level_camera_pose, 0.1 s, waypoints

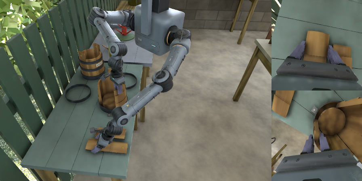R -116 795 902, 1 100 -1, -63 1 78, 23. L -234 950 611, -58 81 7, 12 0 99, 74. Base. Camera 970, 0 66 75, 100 1 0
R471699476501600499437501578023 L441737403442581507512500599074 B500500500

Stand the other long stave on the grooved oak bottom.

R471699476500600500438500578028 L441737403442581507512500599063
